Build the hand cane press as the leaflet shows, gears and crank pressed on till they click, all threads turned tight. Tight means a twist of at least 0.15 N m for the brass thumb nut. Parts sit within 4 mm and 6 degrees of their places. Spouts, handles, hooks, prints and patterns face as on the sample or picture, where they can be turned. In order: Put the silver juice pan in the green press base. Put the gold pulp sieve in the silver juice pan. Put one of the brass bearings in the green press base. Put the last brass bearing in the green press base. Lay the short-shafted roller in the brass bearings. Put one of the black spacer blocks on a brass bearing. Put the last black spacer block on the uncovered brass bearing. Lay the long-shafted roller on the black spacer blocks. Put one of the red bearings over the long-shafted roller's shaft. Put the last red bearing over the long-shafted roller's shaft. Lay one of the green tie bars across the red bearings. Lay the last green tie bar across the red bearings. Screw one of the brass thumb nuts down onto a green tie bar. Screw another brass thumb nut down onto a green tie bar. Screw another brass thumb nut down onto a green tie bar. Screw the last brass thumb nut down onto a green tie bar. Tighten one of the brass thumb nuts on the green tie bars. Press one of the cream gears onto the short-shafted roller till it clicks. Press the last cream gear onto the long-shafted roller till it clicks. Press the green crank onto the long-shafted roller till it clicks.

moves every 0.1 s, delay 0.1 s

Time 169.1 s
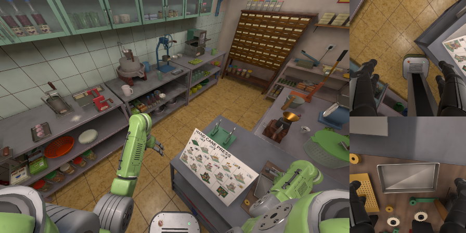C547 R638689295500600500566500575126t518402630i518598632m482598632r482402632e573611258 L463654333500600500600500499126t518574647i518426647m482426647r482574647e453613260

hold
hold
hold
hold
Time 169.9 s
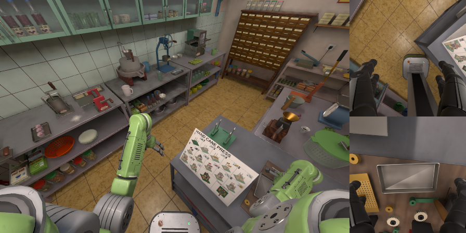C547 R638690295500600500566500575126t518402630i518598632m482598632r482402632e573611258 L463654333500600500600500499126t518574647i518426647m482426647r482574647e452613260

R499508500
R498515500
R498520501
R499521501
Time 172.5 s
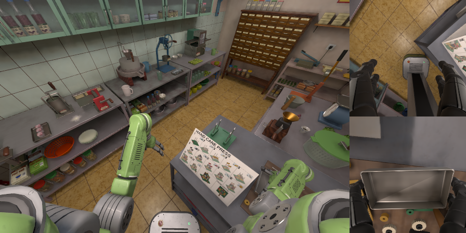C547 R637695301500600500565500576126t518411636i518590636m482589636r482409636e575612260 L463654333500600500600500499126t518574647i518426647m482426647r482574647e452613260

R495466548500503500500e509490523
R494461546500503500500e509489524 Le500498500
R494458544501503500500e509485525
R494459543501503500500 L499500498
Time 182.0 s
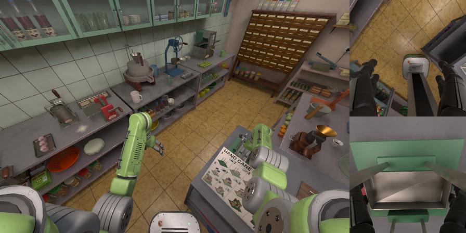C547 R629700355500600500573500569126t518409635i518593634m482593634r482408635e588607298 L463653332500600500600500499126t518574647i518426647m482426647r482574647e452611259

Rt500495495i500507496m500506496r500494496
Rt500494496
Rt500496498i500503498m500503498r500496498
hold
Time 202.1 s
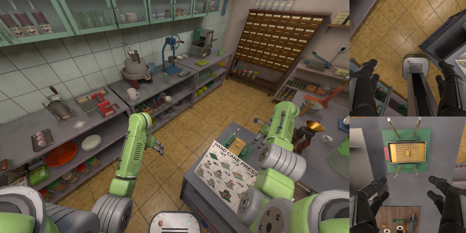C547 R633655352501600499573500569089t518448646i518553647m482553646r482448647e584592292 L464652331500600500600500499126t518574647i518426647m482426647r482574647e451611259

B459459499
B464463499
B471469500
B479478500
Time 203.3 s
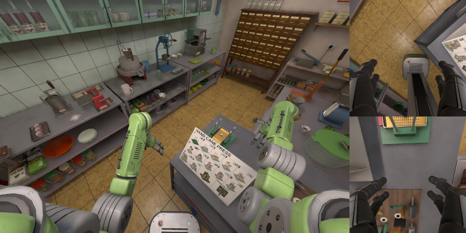C547 R632655353500600499573501569089t518448646i518553647m482553646r482448647e586592291 L463652332500600500600500499126t518574647i518426647m482426647r482574647e453611258

hold
hold
hold
R501499496
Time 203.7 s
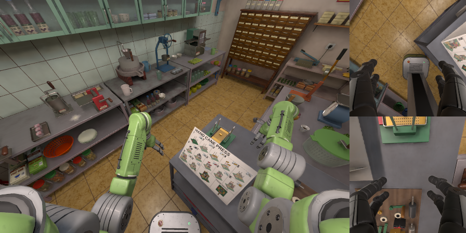C547 R632656353500600499573501569089t518448646i518553647m482553646r482448647e585592292 L463652333500600500600500499126t518574647i518426647m482426647r482574647e452611259

R504499490e501506495
R509500482
R513501474
R517501467499500499500
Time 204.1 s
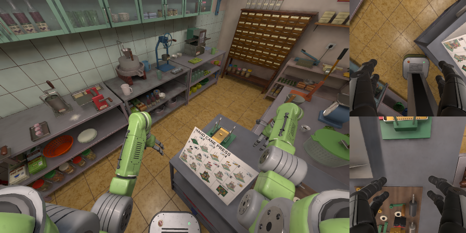C547 R635655348500600499573500569089t518448646i518553647m482553646r482448647e586593289 L463651332500600500600500499126t518574647i518426647m482426647r482574647e452610259

R521505460498499498500
R524508455497499497500
R526511451497499497500
R527513449497499497500
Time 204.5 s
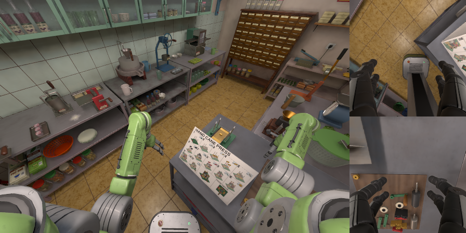C547 R645658331503600496572500569089t518448646i518553647m482553646r482448647e587597281 L463652332500600500600500499126t518574647i518426647m482426647r482574647e452610259

R528515449497499497500
R527516449496499497500
R527517450496499496500
R527518450496499496500
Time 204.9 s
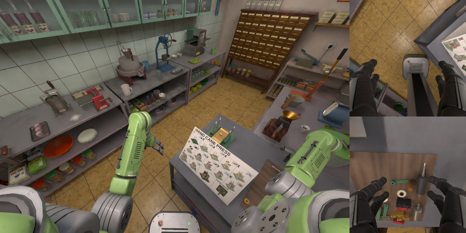C547 R657665309507599492571501570089t518448646i518553647m482553646r482448647e588603271 L463651333500600500600500499126t518574647i518426647m482426647r482574647e452610259

R527518450496499496500
R527518450496498495500
R527517450497498495500
R527517450497499496500
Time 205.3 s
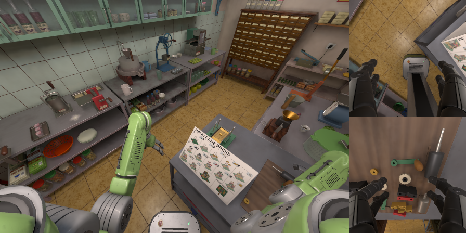C547 R670673287513598487569501572089t518448646i518553647m482553646r482448647e591608264 L463652333500600500600500499126t518574647i518426647m482426647r482574647e452610259

R527515450497499496500
R528513450497499496500
R528511450497499496500
R526509453497499497500
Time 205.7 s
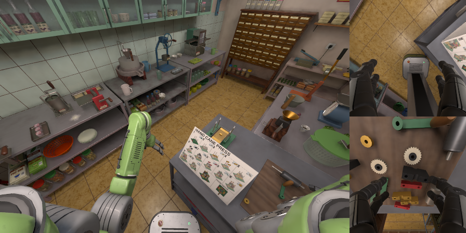C547 R682680266518597483568500573089t518448646i518553647m482553646r482448647e596612257 L463651333500600500600500499126t518574647i518426647m482426647r482574647e452610260

R523506457498499497500
R519502465
R514501473
R510499482
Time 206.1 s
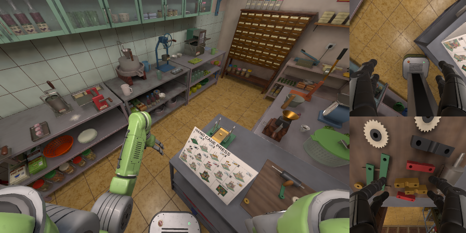C547 R691683249520596481567500574089t518448646i518553647m482553646r482448647e602612251 L463651333500600500600500499126t518574647i518426647m482426647r482574647e452610260

R506499489
R502499495
hold
hold
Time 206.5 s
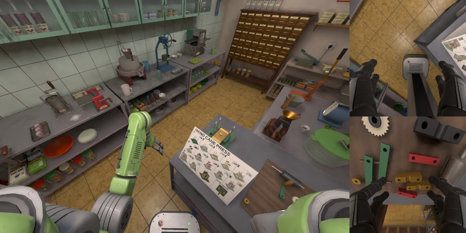C547 R694683245521596481567500574089t518448646i518553647m482553646r482448647e605611249 L463652333500600500600500499126t518574647i518426647m482426647r482574647e452610260

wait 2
R499502499
R499505499
R500511500
R500515501
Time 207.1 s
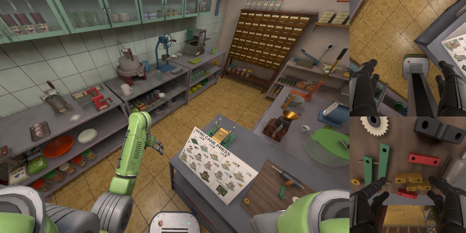C547 R694684245521596481567500574089t518448646i518553647m482553646r482448647e605611249 L463652333500600500600500499126t518574647i518426647m482426647r482574647e452610260

R499518501
R500517500
R499516499
R499513499
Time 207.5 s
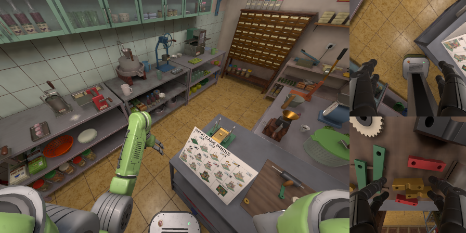C547 R694692245520596481568500574089t518448646i518553647m482553646r482448647e607612249 L463652333500600500600500499126t518574647i518426647m482426647r482574647e452610260

R498510499
R499506500500500499500
R499503499
hold
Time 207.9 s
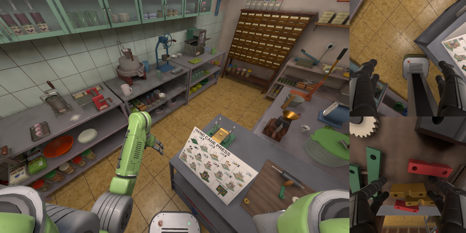C547 R694697246521596481567500574089t518448646i518553647m482553646r482448647e608613250 L463652333500600500600500499126t518574647i518426647m482426647r482574647e452610260

R499499499
hold
Rt500502500i500497500m500497500r500503500
Rt500504500i500495500m500495500r500505500
Rt500504500i500495500m500495500r500505500
Rt500503500i500495500m500495500r500505500
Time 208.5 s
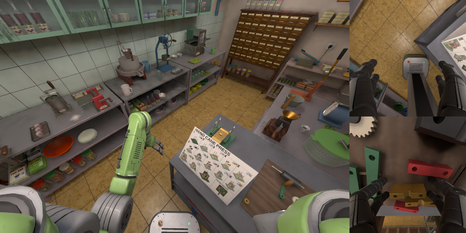C547 R694697246521596481568500574084t518450646i518550647m482550646r482450647e608613250 L463652333500600500600500499126t518574647i518426647m482426647r482574647e452610260

Rt500502500i500495500m500495500r500505500
Rt500502500i500495500m500499500r500501500
Rt500503500i500495500r500499500
Rt500503500i500495500r500499500
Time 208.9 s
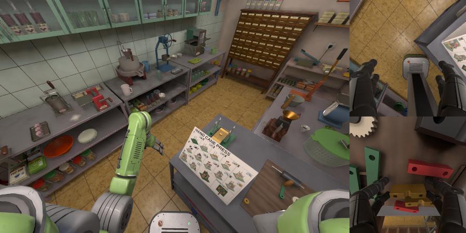C547 R694697246521596481567500574075t518453646i518544647m482547646r482453647e608613250 L463652333500600500600500499126t518574647i518426647m482426647r482574647e452610260

Rt500504500i500495500r500501500
Rt500505500i500495500r500501500
Rt500505500i500495500
Rt500505500i500495500
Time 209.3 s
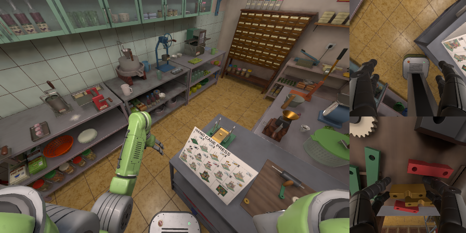C547 R694697246521596481567500574065t518458646i518538647m482548646r482452647e608613250 L463652333500600500600500499126t518574647i518426647m482426647r482574647e452610260

Rt500505500i500495500
Rt500505500i500495500
Rt500505500i500495500
Rt500505500i500495500
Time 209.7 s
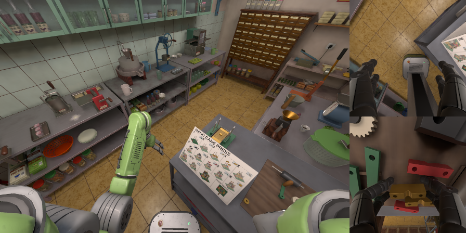C547 R694697246521596481567500574052t518464646i518533647m482548646r482452647e608613250 L463652333500600500600500499126t518574647i518426647m482426647r482574647e452610260

Rt500505500i500495500
Rt500505500i500495500
Rt500505500i500495500
Rt500505500i500495500
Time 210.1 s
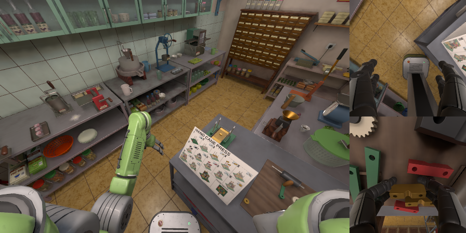C547 R694697246521596481567500574040t518471646i518527647m482548646r482452647e608613250 L463652333500600500600500499126t518574647i518426647m482426647r482574647e452610260

Rt500505500i500495500
Rt500505500i500495500
Rt500505500i500495500
Rt500505500i500495500
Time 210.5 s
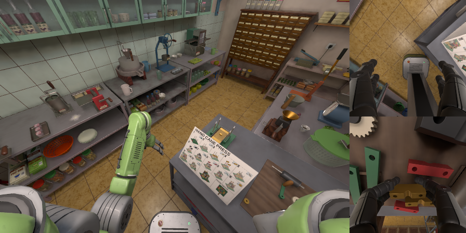C547 R694697246521596481567500574028t518477646i518521647m482548646r482452647e608613250 L463652333500600500600500499126t518574647i518426647m482426647r482574647e452610260

Rt500505500i500495500
Rt500505500i500495500
Rt500504500i500495500
Rt500504500i500495500
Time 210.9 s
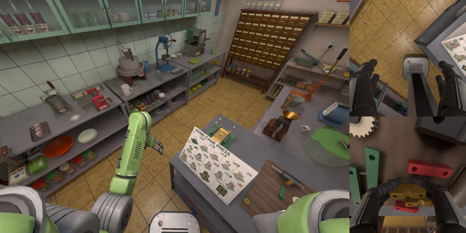C547 R694697246521596481567500574015t518484646i518515647m482548646r482452647e608613250 L463652333500600500600500499126t518574647i518426647m482426647r482574647e452610260

Rt500504500i500495500
Rt500504500i500495500
Rt500504500i500494500
Rt500504500i500495500
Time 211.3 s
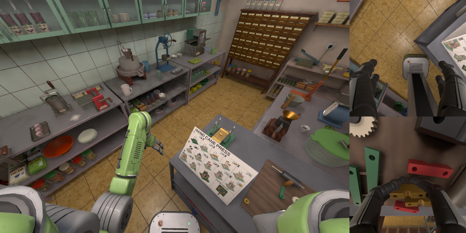C547 R694697246521596481567500574005t518489646i518509647m482548646r482452647e608613250 L463652333500600500600500499126t518574647i518426647m482426647r482574647e452610260

Rt500504500
Rt500505500
Rt500506497i500490495m500489500r500511500
Rt500507495i500485492m500484499r500515499
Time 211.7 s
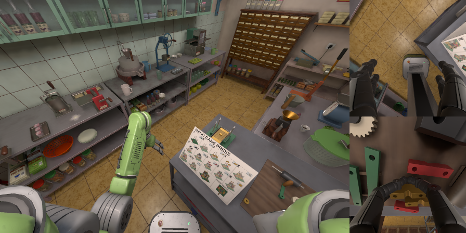C547 R694697246521596481567500574000t518493647i518506648m482548646r482452647e608613250 L463652333500600500600500499126t518574647i518426647m482426647r482574647e452610260

Rt500501498i500494497m500494500r500505500
Rm500495500
Rt500501499r500505500
Ri500496498
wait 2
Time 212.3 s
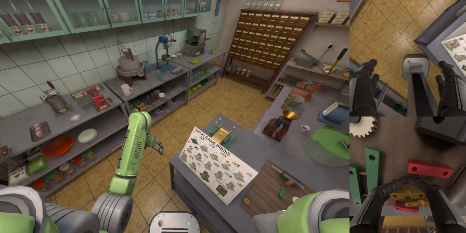C547 R694697246521596481567500574000t518492646i518504646m482546647r482453647e608613250 L463652333500600500600500499126t518574647i518426647m482426647r482574647e452610260

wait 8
R499498499
R499495499
R498489500
R498480503500498500500
R495472508500495500500
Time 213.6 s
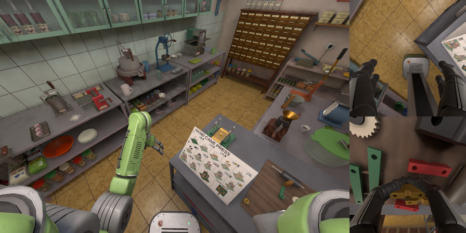C547 R694695246521596481567500574000t518491646i518504646m482546647r482453647e607613250 L463651333500600500600500499126t518574647i518426647m482426647r482574647e452610260

R488471519500488500500
R481473532500480500500
R475475542500473500500
R472475547500468500500
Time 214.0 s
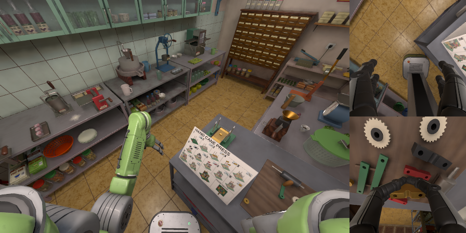C547 R688684256525596486549500587000t518491646i518504646m482546647r482453647e599614252 L463651333500600500600500499126t518574647i518426647m482426647r482574647e452610260

R471478549500467500500
R471480549500467500500
R469483549500467500500
R468484549500468500500
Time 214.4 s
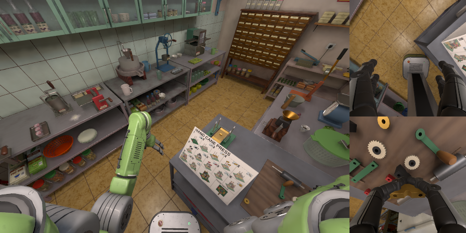C547 R677675278529596499502500600000t518491646i518504646m482546647r482453647e586617254 L463652333500600500600500499126t518574647i518426647m482426647r482574647e452610260

R467485549500469501500
R467485550500470501500
R466486550501470501500
R466486549501471500500
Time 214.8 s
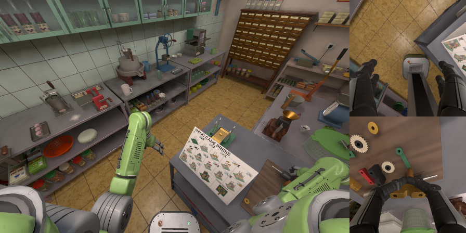C547 R663669300526596511458501591000t518491646i518504646m482546647r482453647e578617258 L463652333500600500600500499126t518574647i518426647m482426647r482574647e452610260

R466486548501471500500
R464487548500470501500
R464487548500469501500
R464487548501468500500i500497498
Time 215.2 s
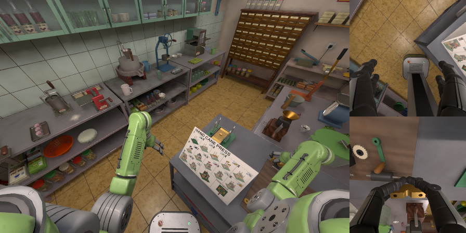C547 R650665318520596519427501569000t518491646i518504646m482546647r482453647e575616262 L463652333500600500600500499126t518574647i518426647m482426647r482574647e452610259

R464487548501467500500t500502499
R464487547501466501500
R464487547501465501500
R464488547501464500500
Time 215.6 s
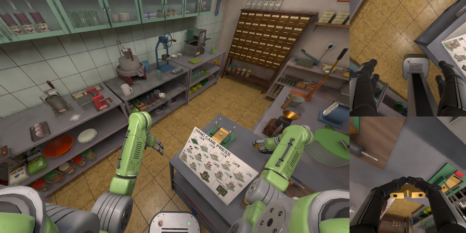C547 R632659342506596527402501520000t518492645i518505646m482546647r482453647e575613269 L463652333500600500600500499126t518574647i518426647m482426647r482574647e452610259

R464489547501462500500
R465489547500462501500
R467490544500465501500
R470491540501469500500
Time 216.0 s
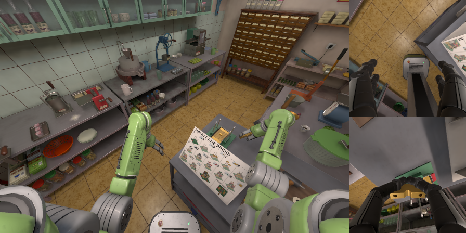C547 R617656362490596525406500465000t518492645i518505646m482546647r482453647e578608282 L463651332500600500600500499126t518574647i518426647m482426647r482574647e452610259

R475493532501475500500
R481493524501481500500
R487494515501488500500
R492495509501493500500
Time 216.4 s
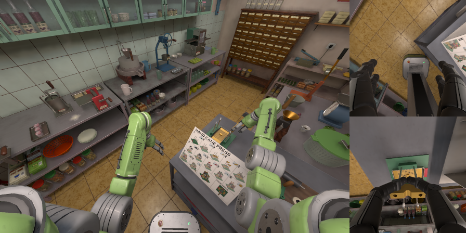C547 R607654375482596520424500435000t518492645i518505646m482546647r482453647e579601295 L463652332500600500600500499126t518574647i518426647m482426647r482574647e452610258

R496497503
R498498500
R499498499501500500500
hold
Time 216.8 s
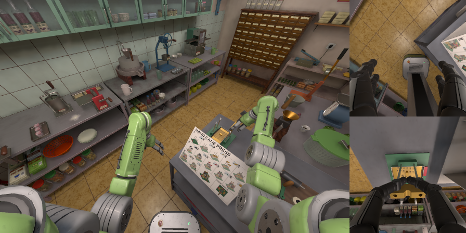C547 R606653377481596520427500432000t518492645i518505646m482546647r482453647e579600297 L463651332500600500600500499126t518574647i518426647m482426647r482574647e452610259

hold
hold
hold
hold
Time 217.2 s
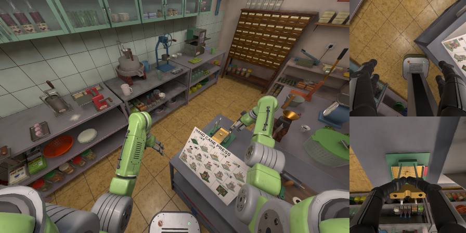C547 R606653377481596520427500431000t518492645i518505646m482546647r482453647e579600297 L463652332500600500600500499126t518574647i518426647m482426647r482574647e452610259

hold
Ri500496499
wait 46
R500498497499500499500
R500500497498500498500
R499501497497500498500
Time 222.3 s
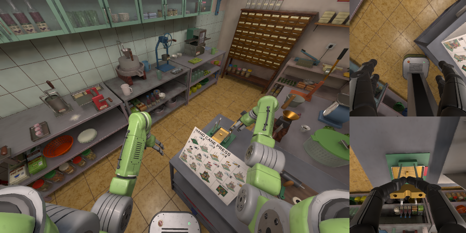C547 R606653377482596520427500431000t518491645i518504646m482546647r482453647e579600297 L463651332500600500600500499126t518574647i518426647m482426647r482574647e452610259

R499502497
R500503498499500499500
R500504498
R499502498
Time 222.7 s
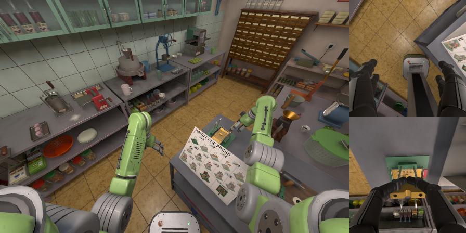C547 R606655377484597517427500431000t518491645i518504646m482546647r482453647e579600298 L463652332500600500600500499126t518574647i518426647m482426647r482574647e452610259

R499501498
hold
hold
hold
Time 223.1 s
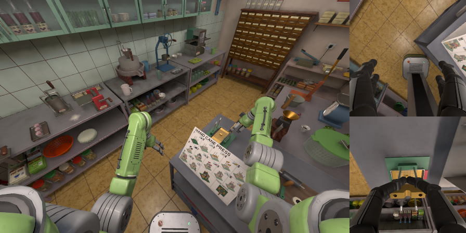C547 R606657377484597516427500431000t518491645i518504646m482546647r482453647e579600298 L463651332500600500600500499126t518574647i518426647m482426647r482574647e452610259

hold
hold
hold
R498501499
R498506499
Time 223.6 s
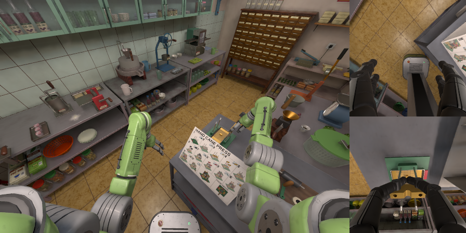C547 R606657377484597517427500431000t518491645i518504646m482546647r482453647e579600298 L463651332500600500600500499126t518574647i518426647m482426647r482574647e452610259

R499512498
R499516498
R499518499501500501500
R499518499
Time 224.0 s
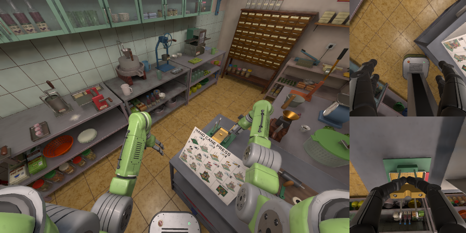C547 R606664377484597516427499431000t518491645i518504646m482546647r482453647e579603298 L463651332500600500600500499126t518574647i518426647m482426647r482574647e452610259

R499518498502501501500
R499518498
R499518498502500501500
R499518499
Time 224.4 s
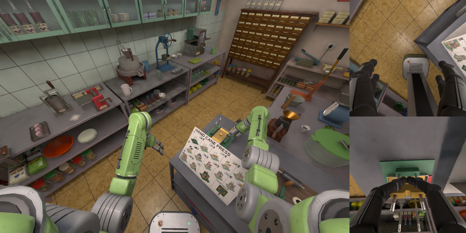C547 R606673376482597518427499432000t518491645i518504646m482546647r482453647e579606297 L463651332500600500600500499126t518574647i518426647m482426647r482574647e452610259

R499520499
R499521499
R499520498
R499515499
